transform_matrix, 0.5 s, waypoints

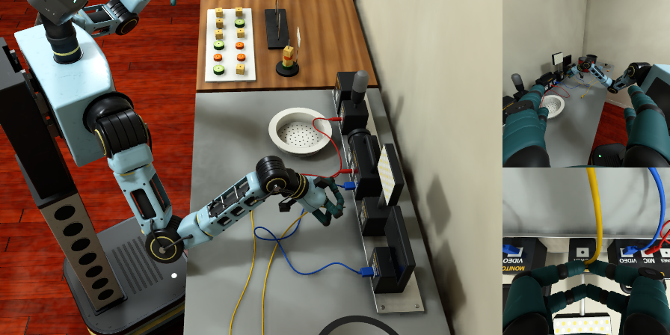R 472 -549 960, 69 -34 -64, 45 89 0, 2, tips 19 -8 109, 19 10 108, -19 5 109, -19 -4 109. L 431 65 1239, -18 -96 -22, -98 16 11, 112, tips 19 66 131, 19 -66 131, -19 -66 131, -19 66 131. Base. Camera -92 -1047 1981, 34 54 -77, 85 -53 0
right matrix: -0.572 0.451 0.686 0.472 0.292 0.893 -0.343 -0.549 -0.767 0.005 -0.642 0.960; gripper: 0.002; thumb: 0.019 -0.008 0.109; index: 0.019 0.010 0.108; middle: -0.019 0.005 0.109; ring: -0.019 -0.004 0.109
left matrix: 0.070 -0.982 -0.178 0.431 -0.234 0.157 -0.960 0.065 0.970 0.109 -0.218 1.239; gripper: 0.112; thumb: 0.019 0.066 0.131; index: 0.019 -0.066 0.131; middle: -0.019 -0.066 0.131; ring: -0.019 0.066 0.131
base: 0.000 0.000 0.000

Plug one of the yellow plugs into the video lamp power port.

right matrix: -0.555 0.497 0.667 0.482 0.314 0.868 -0.385 -0.559 -0.770 -0.004 -0.638 0.959; gripper: 0.000; thumb: 0.019 0.005 0.096; index: 0.019 -0.010 0.089; middle: -0.019 -0.016 0.087; ring: -0.019 0.016 0.087
left matrix: 0.070 -0.981 -0.178 0.431 -0.234 0.158 -0.959 0.065 0.970 0.109 -0.219 1.239
